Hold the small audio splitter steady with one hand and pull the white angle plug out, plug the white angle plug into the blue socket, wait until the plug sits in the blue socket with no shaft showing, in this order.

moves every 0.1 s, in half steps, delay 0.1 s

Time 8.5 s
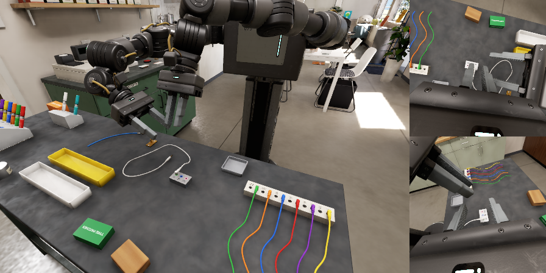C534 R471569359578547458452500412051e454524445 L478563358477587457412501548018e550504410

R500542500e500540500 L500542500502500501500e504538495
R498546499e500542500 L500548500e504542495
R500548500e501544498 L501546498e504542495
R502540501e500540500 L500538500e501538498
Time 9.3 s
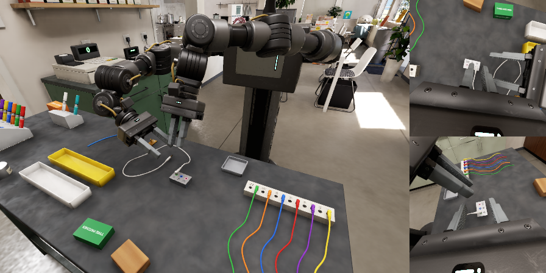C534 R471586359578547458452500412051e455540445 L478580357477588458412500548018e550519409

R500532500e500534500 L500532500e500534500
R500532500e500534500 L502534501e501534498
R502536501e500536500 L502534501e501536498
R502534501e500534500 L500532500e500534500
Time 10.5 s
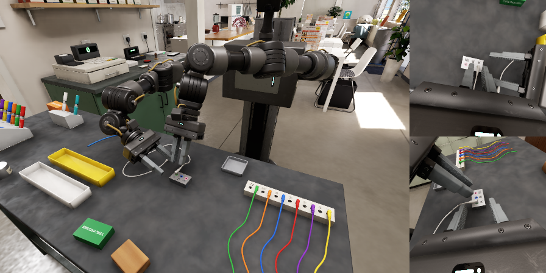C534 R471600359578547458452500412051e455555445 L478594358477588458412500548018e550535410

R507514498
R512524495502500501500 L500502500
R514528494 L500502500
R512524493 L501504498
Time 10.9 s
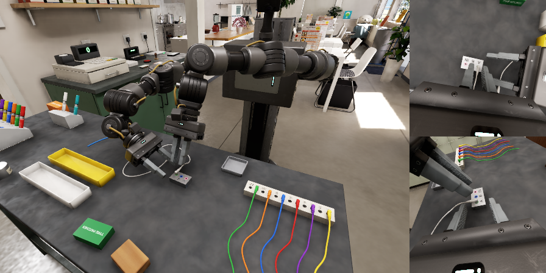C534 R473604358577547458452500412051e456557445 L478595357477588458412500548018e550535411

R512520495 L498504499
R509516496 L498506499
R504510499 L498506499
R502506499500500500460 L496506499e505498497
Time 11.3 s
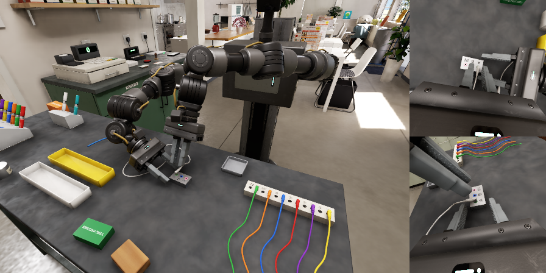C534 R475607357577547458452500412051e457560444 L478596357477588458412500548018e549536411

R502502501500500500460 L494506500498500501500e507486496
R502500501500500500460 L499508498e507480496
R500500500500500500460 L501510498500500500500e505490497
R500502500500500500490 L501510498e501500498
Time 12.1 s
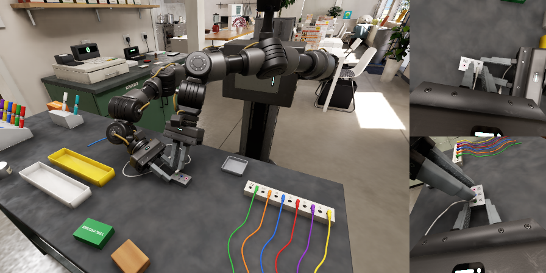C534 R475608357578547458452501412034e457560444 L477599357476587457412500548018e550534410

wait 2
R500510500501502504500 L497508497495500503500
R500516500 L495512496493502504500
R498520499503500505500 L495516496490502505500
R498524499 L495516494490502505500
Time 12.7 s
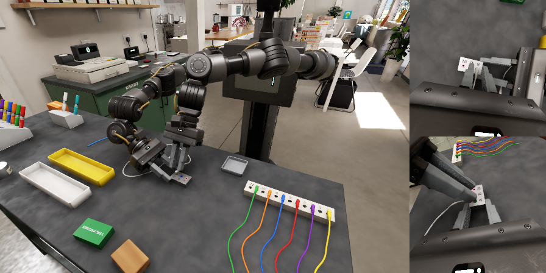C534 R475608357577547457452500412034e457560444 L477600357474585454413500549018e552534408

L495514496493500504500
R498526499 L495508496497500503500
hold
hold
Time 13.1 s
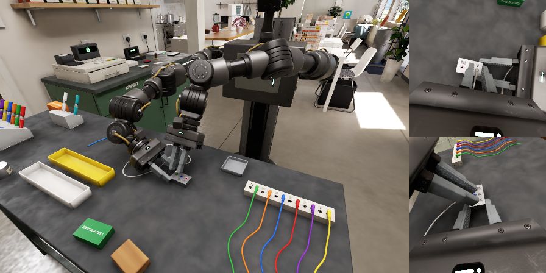C534 R475608357577547458452500412034e457560444 L476602357472582450413500549018e554534406

R498526499504502507500
hold
hold
hold
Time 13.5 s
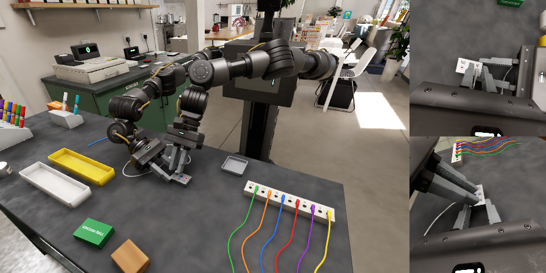C534 R475608357577548457452499412034e457560444 L476602357472582451413499549018e554534406

hold
L497506495
L496506493
L495506494
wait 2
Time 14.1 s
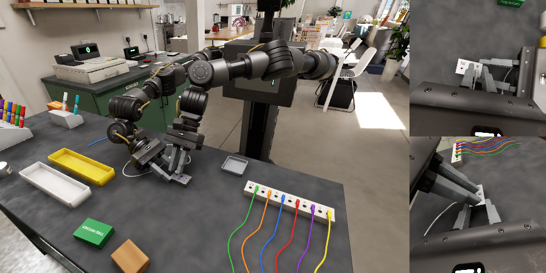C534 R475608357577548457452499412034e457560444 L476602356472582451413500549018e553535406

hold
L499510498
L500514500
L500514500498502499500
L499510498
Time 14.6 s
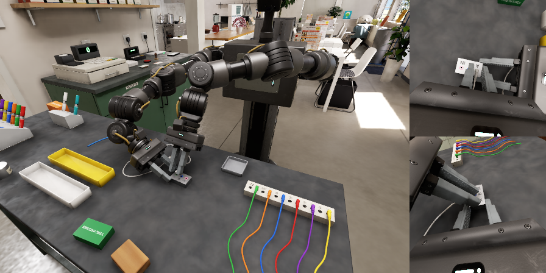C534 R475608357577548457452499412034e457560444 L476604356472582450413500549018e554535405

hold
hold
L499504498502500501482
hold
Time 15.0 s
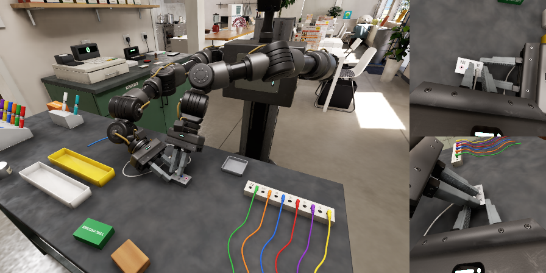C534 R475608357577548457452499412034e457560444 L476604356471582450413500550018e554535405

hold
hold
L497504497
hold
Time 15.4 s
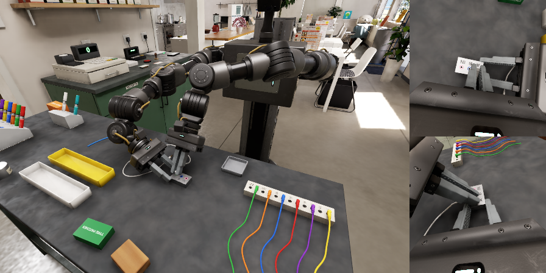C534 R475608357577548457452499412034e457560444 L476604356471582450413500550007e554535405

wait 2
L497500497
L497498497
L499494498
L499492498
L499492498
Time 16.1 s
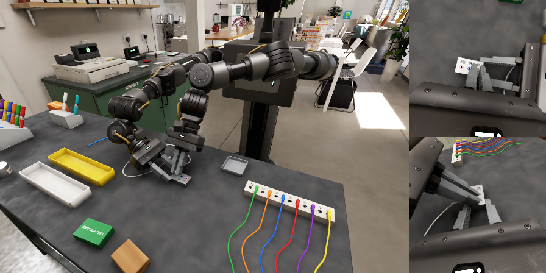C534 R475608357577548457452499412034e456560444 L476604356471582451413500550007e554535405

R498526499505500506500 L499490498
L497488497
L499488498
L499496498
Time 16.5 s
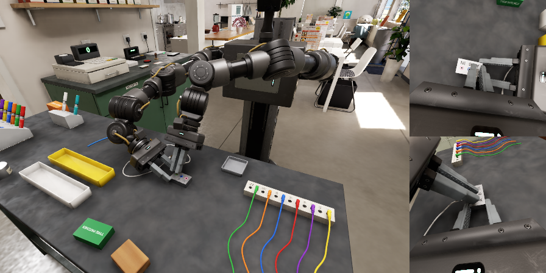C534 R475608357577548457452499412034e457560444 L476601356471582450413499550009e554533405

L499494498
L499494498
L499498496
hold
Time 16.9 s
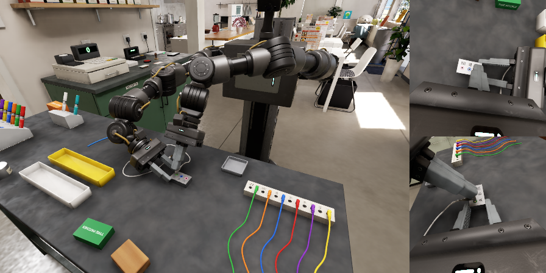C534 R475608357577548457452499412034e457560444 L476599357471582450413500550000e554532406

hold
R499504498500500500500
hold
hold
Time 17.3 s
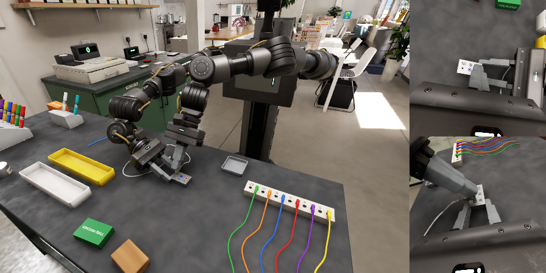C534 R475608357577547457452499412034e456560444 L476600356471582450413500550000e554532405

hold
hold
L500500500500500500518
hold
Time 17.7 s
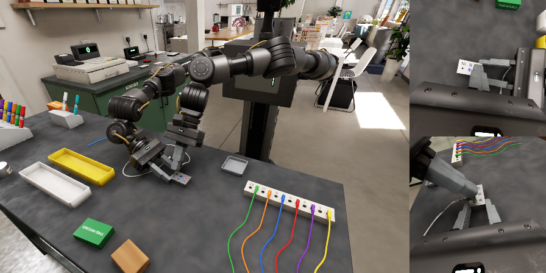C534 R475608357577548458452499412034e456560444 L476600356471582450413500550000e554532405

hold
hold
hold
hold
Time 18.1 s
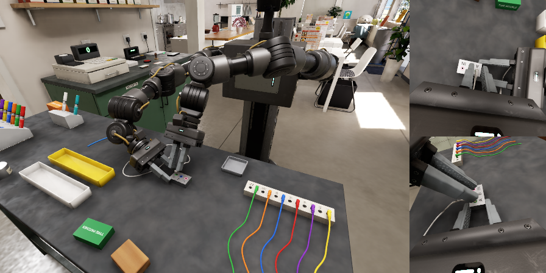C534 R475608357577548458452499412034e456560444 L476599356471582450413500550018e554532405

hold
L500506500
L500512500
L500516500
L499516502500498500500
L499514502
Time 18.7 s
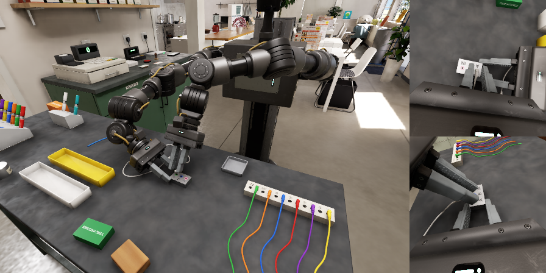C534 R475608357577548458452499412034e456560444 L476602356471582450413500550018e554534405

L498510501
hold
L500502500
L500500500500500500482
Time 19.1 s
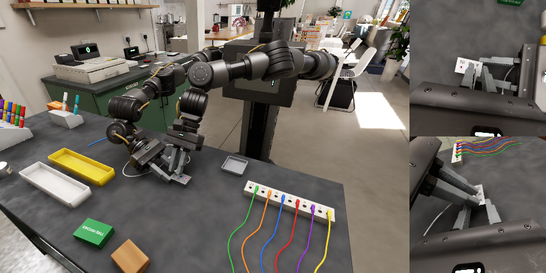C534 R475608357577548458452499412034e456560444 L476603356471582450413500549018e554534405

hold
L500500500
hold
hold
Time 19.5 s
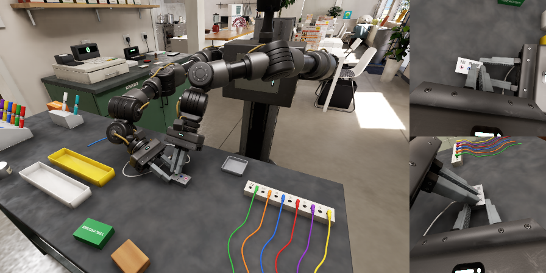C534 R475608357577548457452499412034e456560444 L476603356472582450413500549008e554534405

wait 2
L500498500
L500494500
L500490500
L500486500
L500482500
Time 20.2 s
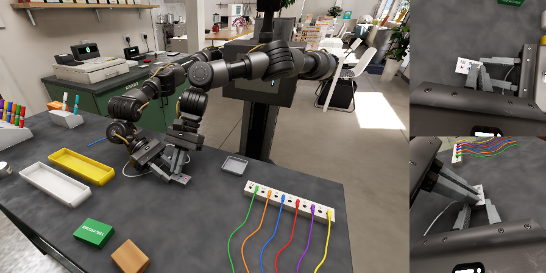C534 R474608357577547458452499412034e456560444 L476602356472582450413500549007e554534406

L500482500
L500486500
L502492501
L505496497
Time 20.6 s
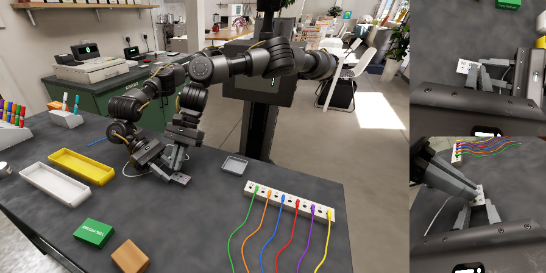C534 R474608357577548457452499412034e456560444 L476599356471582450413500549007e554532406

L510498495
L515500490
L518502489
L513504491
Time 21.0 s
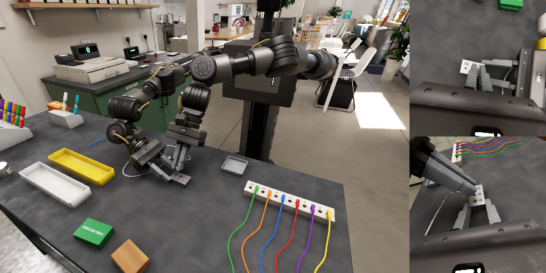C534 R474608357577548457452499412034e456560444 L479599355471582450413499549007e557531403

L507506496
hold
hold
hold
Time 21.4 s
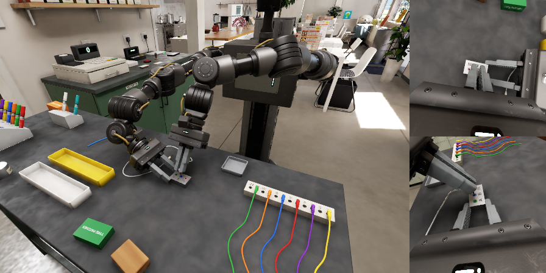C534 R474608357577548457452499412034e456560444 L480600354471582450413500549007e558531402

hold
hold
L502498501
hold
L502498501
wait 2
L500504500
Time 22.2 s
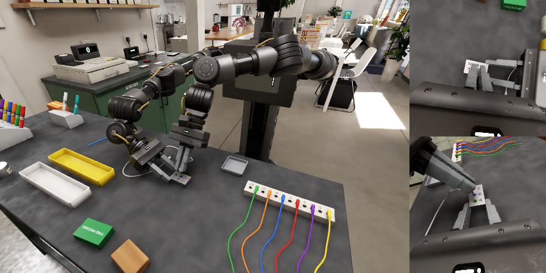C534 R475608357577548457452499412034e456560444 L480599355471582450413500549007e558530402

L499506498
L499510498
L500510500
L500514500
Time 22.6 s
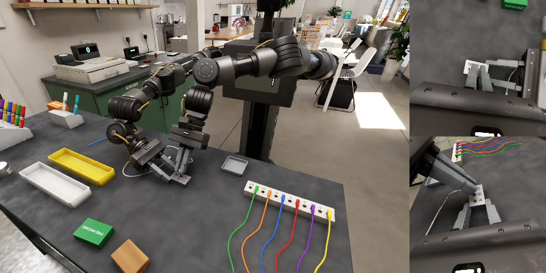C534 R475608357577548457452499412034e456560444 L480601354471582450413500549007e558531402

L500518500
L499520502
L499522502
L499522502
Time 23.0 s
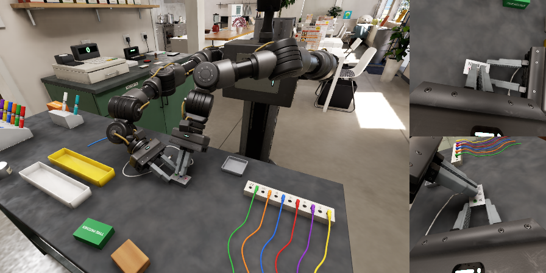C534 R475608357577548457452499412034e456560444 L480603354471581449413500549007e558533401

L499524502
hold
L500516500
L500508500
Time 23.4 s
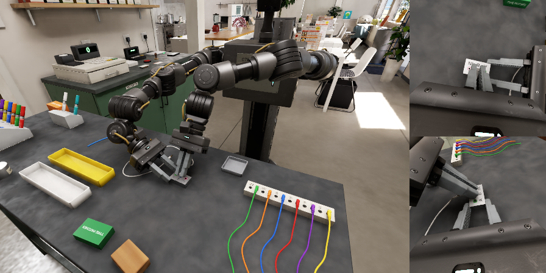C534 R475608357576548457452499412034e456560444 L480604354471581449413500549007e558534401

L500498500
hold
L499496502
hold
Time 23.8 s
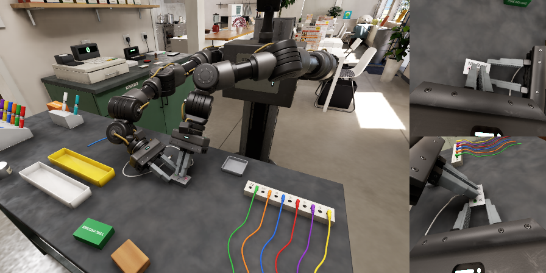C534 R475608357577547458452499412034e456560444 L480604354472582450413500549007e558533401

hold
R501498498500500500500 L499498502500500500515
R501492498499500498500 L500500500500500500510
R501488498
R500486500499500498515 L502498501
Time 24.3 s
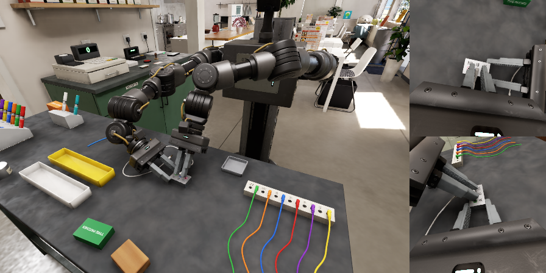C534 R475607357577547458452499412034e456560444 L479604354472582450413500549017e557533402

L504490501
R500490500 L505482504
R499498502499500498500 L504462507
R497498503 L508448515
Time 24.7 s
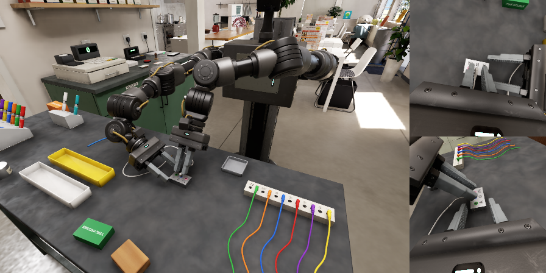C534 R475605357578546457452499412049e456559444 L480599355472582450413500549017e558530402

R485496508 L514436523
R472488517 L518432530
R455474526e476482518 L520434533
R442460533e471472521 L518446530
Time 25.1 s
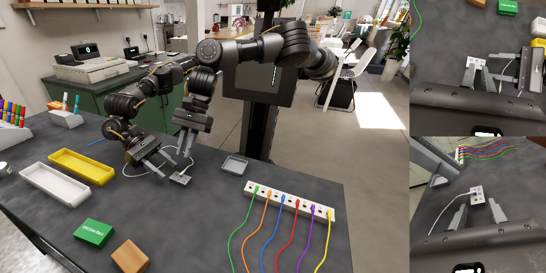C534 R469602360578545457452499412049e452557447 L483586361471582450413500549017e563520402

R445454532e473468521 L514464523
R455452526e477468520 L508476515
R470464518e486476513 L505490506
R483476510e491484508
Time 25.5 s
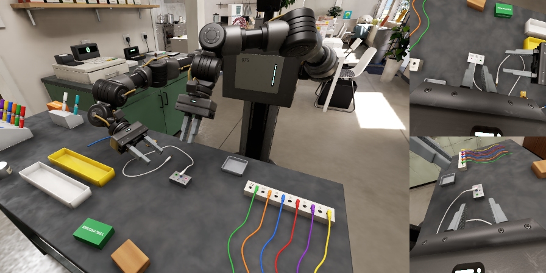C534 R459593365578545457452499412049e448551451 L485580364472582450413500549017e565515402

R493488504e497492503
hold
hold
hold
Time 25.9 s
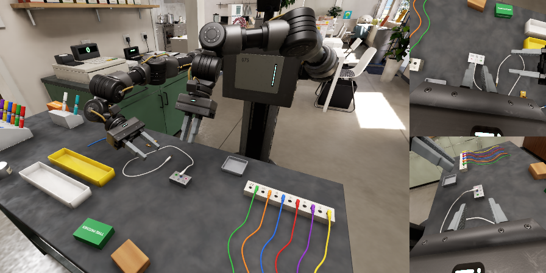C534 R458592366578545457452499412049e447550451 L485580364472582450413500549017e565515402

R500500500
hold
hold
hold
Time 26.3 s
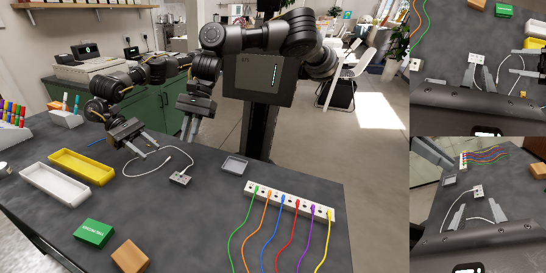C534 R458592366578545457452499412049e447550451 L485580364472582450413500549017e565515402

hold
hold
hold
hold
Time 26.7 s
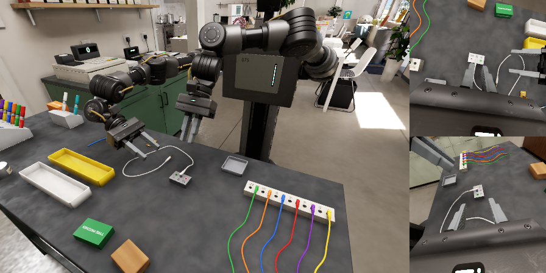C534 R458592366578545457452499412049e447550451 L485580364472582450413500549017e565515402

hold
hold
hold
hold
